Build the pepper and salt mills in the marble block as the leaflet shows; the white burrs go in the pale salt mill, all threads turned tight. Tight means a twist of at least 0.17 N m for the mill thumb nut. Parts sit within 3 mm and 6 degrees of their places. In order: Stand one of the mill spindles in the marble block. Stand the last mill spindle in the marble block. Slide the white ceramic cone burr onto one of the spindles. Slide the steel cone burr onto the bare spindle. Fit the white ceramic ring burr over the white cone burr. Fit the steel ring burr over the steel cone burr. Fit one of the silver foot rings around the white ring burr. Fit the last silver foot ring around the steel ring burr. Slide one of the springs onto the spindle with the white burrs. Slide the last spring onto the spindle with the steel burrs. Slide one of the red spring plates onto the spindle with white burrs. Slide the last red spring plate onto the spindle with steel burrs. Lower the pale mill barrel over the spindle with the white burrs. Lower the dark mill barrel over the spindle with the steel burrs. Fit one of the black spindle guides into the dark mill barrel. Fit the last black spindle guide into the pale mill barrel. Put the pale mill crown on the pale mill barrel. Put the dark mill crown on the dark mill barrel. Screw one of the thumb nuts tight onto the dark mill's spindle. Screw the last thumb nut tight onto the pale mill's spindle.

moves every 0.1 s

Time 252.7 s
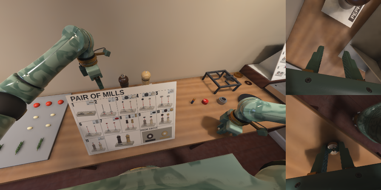C551 R602637299500600500450500413024e637540252 L442596339500600500553500416042e401562284 E491551

L480524493
L488515495
R501500500 L494507498
L498502499
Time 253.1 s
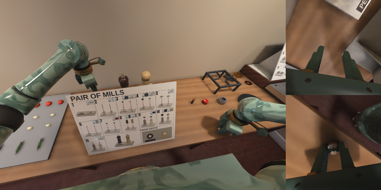C551 R602637299500600500450500413024e637540252 L436603337500600500554500416042e397568279 E491551

hold
hold
R500493500
R499486500
R499480500
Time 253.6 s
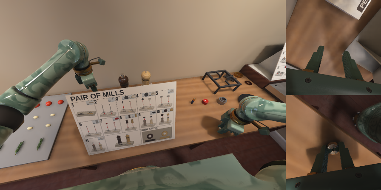C551 R602634300500600500450500413024e637540250 L435603337500600500554500416042e397568279 E491551

R499476500500499500500
R495475502500496500500
R489475504500494500500
R483471508500491500500
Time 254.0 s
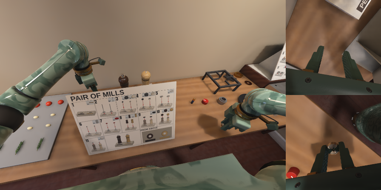C551 R600624301500600500455500411024e637538247 L435603337500600500554500416042e397568279 E491551

R478464511500487500500
R474460513500485500500
R472460515499485500500
R469462518499485500500
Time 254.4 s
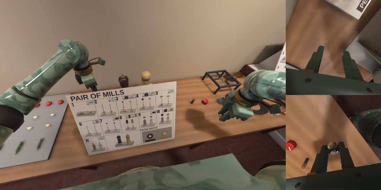C551 R589607306500600500474500403024e637538253 L435603337500600500554500416042e397568279 E491551

R467465521500485500500
R465468524500485500500
R464472525500486500500e484502548
R462474527500486500500e479497550
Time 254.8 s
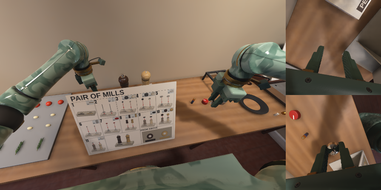C551 R576595315500600500493500400024e631540272 L435603337500600500554500416042e397567279 E491551

R462476528500486500500
R462478529500486500500
R462480529500487501500
R461483529501487501500
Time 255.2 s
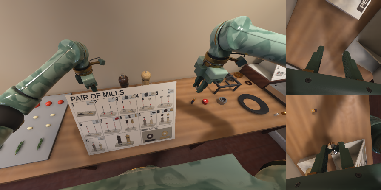C551 R558584328500600499517499401024e619538292 L435603337500600500554500416042e397568279 E491551

R459486529501487500500
R458488529501487500500
R458490529501487501500
R457494528501487501500
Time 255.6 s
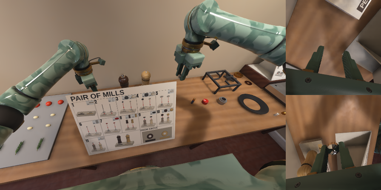C551 R539579341500600499536499407024e602535307 L435603337500600500554500416042e397568279 E491551

R457496527501488500500
R455498527501488500500
R455500526502488501500
R456504525502489501500
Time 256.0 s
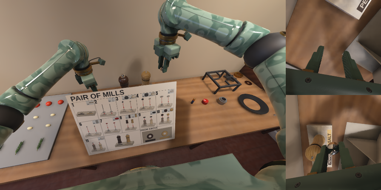C551 R520578353500600499553499415024e581536316 L435603337500600500554500416042e397568279 E491551

R459505523501490501500
R466506519501492500500
R475507514502494500500
R486509508502496501500
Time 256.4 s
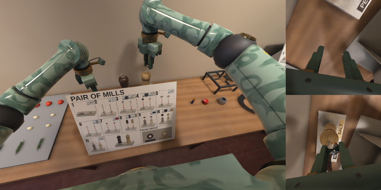C551 R506580360501600499563499422024e562538319 L436603337500600500554500416042e397568279 E491551

R494510504
R499507502
R500502500500500500500
hold
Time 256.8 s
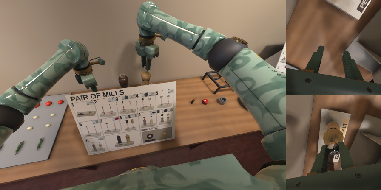C551 R503584362500600500565500424024e560540319 L435603337500600500554500416042e397568279 E491551

hold
R501503500
R501506500
R501508500
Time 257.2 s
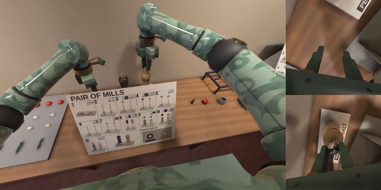C551 R503585362500600500565500424024e560541320 L435603337500600500554500416042e397568279 E491551

R500508500
R500507499
R500504499
R500502500
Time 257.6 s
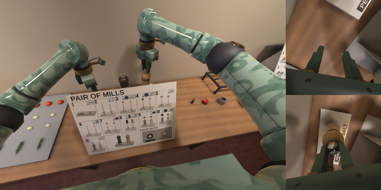C551 R503588362500600500565500424024e560543319 L435603337500600500554500416042e397568279 E491551

hold
hold
hold
R501501499
R501503499500504500500
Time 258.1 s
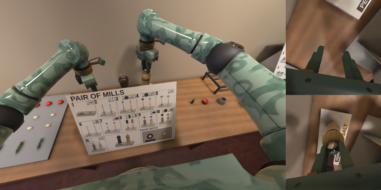C551 R503589362500600500565500424024e560543319 L435603337500600500554500416042e397568279 E491551

R500502499500523500500
R500500500500543500500
R500500500500552500500
R501500500500555500500
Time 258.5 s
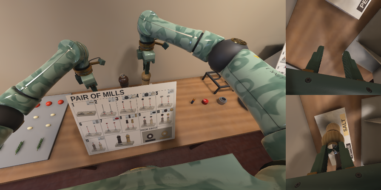C551 R503589362500600500526500403024e561540320 L435603337500600500554500416042e397568279 E491551

R501500500500555500500
R501500500500555500500
R501499500500555500500
R501499500500554500500
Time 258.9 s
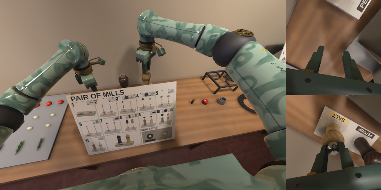C551 R503589362500600500438500422024e561535319 L435603337500600500554500416042e397568279 E491551

R500499500500554500500
R500499499500555500500
R500499499500555500500
R500499499500554500500
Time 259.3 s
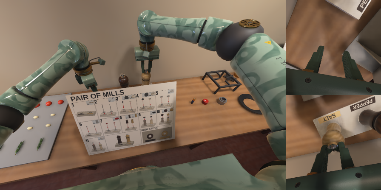C551 R503589362500600500400500493024e561530319 L435603337500600500554500416042e397568279 E491551

R500499500500554501500
R500499500501554501500
R500499499501555501500
R499499500500555501500
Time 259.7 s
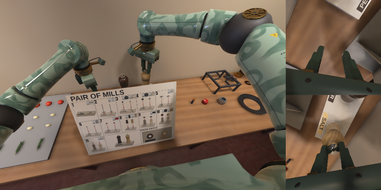C551 R503589362500600500427500568024e560524318 L435603337500600500554500416042e397568279 E491551

R499499500500555501500
R500499500500551500500
R500499500501531500500
R500499500501511500500
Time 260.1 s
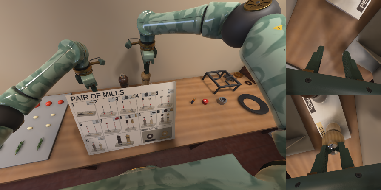C551 R503589362500600500486500599024e558520317 L435603337500600500554500416042e397568279 E491551

hold
hold
R500499500500500500512
hold
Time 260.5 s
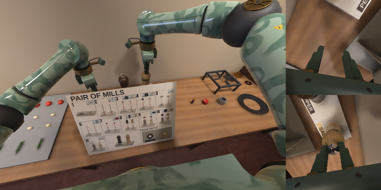C551 R503589362500600499488501599025e558520317 L435603337500600500554500416042e397568279 E491551

hold
hold
hold
hold
R500500500501497500500
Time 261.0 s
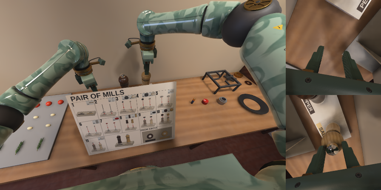C551 R503589362500600500488500599036e558520317 L435603337500600500554500416042e397568279 E491551

R500500500501479500500
R501500499500459500500
R501500499500451500500
R500500499500450499500
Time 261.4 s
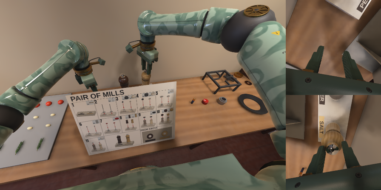C551 R503589362500600500434500575036e560524318 L435603337500600500554500416042e397568279 E491551

R500500499500449499500e502509501
R500499499500449500500
R500500499500449500500
R500500499500449500500
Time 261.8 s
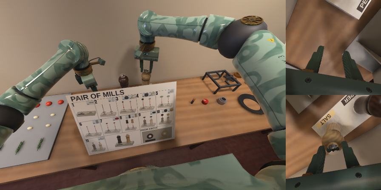C551 R503589362500600500402500518036e561529319 L435603337500600500554500416042e397568279 E491551

R500500500500450500500
R500500500500450499500
R500500499501449499500
R500499499501449500500
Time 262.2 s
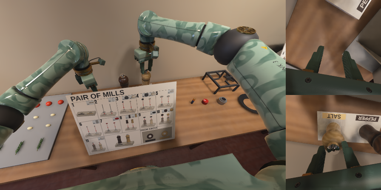C551 R503590362500600500423500436036e561534319 L436603337500600500554500416042e397568279 E491551

R500500499500450500500
R500500500500450500500
R500500499500449500500
R500500499500450499500
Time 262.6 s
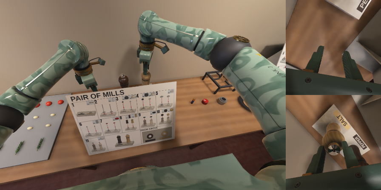C551 R503590362500600500489500401036e561539319 L435603337500600500554500416042e397568279 E491551

R500499499501450499500
R500499500501450500500
R500500499500450500500
R500500499500449500500
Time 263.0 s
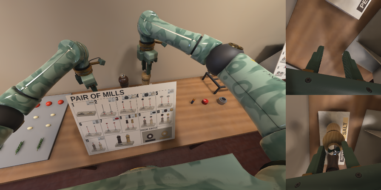C551 R503589362500600500560500420036e560544319 L435603337500600500554500416042e397568279 E491551

R500500499500449500500
R500500499500449500500
R500500500501449500500
R500499500501453500500
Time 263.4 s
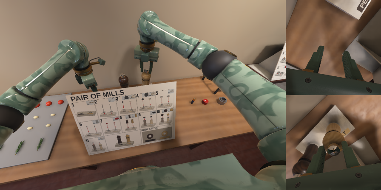C551 R503590362500600500599500485036e559549319 L435603337500600500554500416042e397568279 E491551

R500499499500471500500
hold
hold
R500499500501500500464
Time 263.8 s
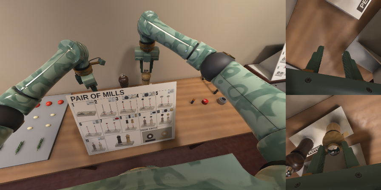C551 R503590362500600500600500501036e558550319 L435603337500600500554500416042e397568279 E491551

hold
hold
R500500499
R500500499500504500500
R500500499500522500500
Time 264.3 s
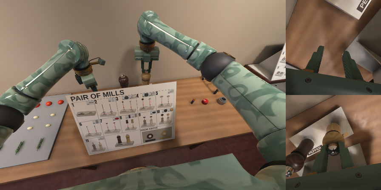C551 R503589362500600500600500499024e559550319 L435603337500600500554500416042e397568279 E491551

R500500500499540500500
R500500500499549500500
R500500499500551500500
R500500499500551500500
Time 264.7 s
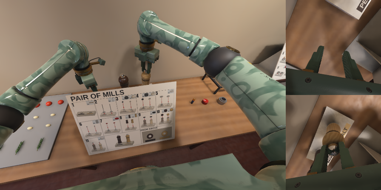C551 R503589362500600500577500436024e560545319 L435603337500600500554500416042e397568279 E491551

R500500500500550500500
R500500500500550501500
R500500500500551501500
R500500500500551500500
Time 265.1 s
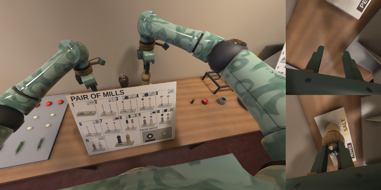C551 R503589362500600500512500401024e561541320 L435603337500600500554500416042e397568279 E491551

R500500500500550500500
R500500500500550500500
R500500500500551501500
R500500500500551501500
